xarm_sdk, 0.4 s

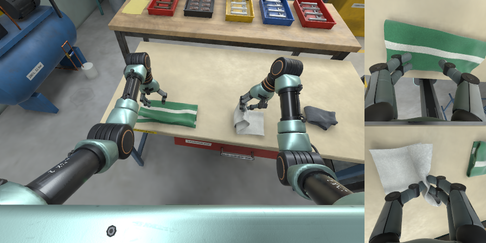R 565 -289 913, 4 23 -97, 16 96 24, 0, tips 0 -7 141, 12 11 145, -12 10 146. L 625 130 877, -2 -13 -99, 0 -99 13, 54, tips 0 36 145, 12 -35 146, -12 -35 147. Base. Head 0 58. Camera 124 -1 1509, 53 0 -85, 0 -100 0
right.set_servo_cartesian([564.9, -288.9, 913.3, 166.2, 0.1, 170.2])
right.set_gripper_position(0)
right.move_thumb(0.0, -6.6, 141.4)
right.move_index(11.5, 10.5, 145.2)
right.move_middle(-11.5, 9.9, 145.6)
left.set_servo_cartesian([624.5, 130.1, 877.5, 172.3, 1.1, 0.0])
left.set_gripper_position(364)
left.move_thumb(0.0, 36.1, 145.4)
left.move_index(11.5, -35.2, 146.2)
left.move_middle(-11.5, -34.9, 146.5)
base.move(0.0, 0.0, 0.0)
head.move(0.1, 58.0)

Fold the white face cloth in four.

right.set_servo_cartesian([553.3, -354.2, 862.3, 152.0, -0.3, 170.3])
right.move_thumb(0.0, 11.6, 131.2)
right.move_index(11.5, -7.8, 136.7)
right.move_middle(-11.5, -10.1, 135.4)
left.set_servo_cartesian([624.4, 129.8, 877.5, 172.3, 1.2, 0.0])
left.set_gripper_position(365)
left.move_thumb(0.0, 36.3, 145.4)
left.move_index(11.5, -35.5, 146.1)
left.move_middle(-11.5, -34.5, 146.5)
base.move(0.1, 0.0, 0.0)
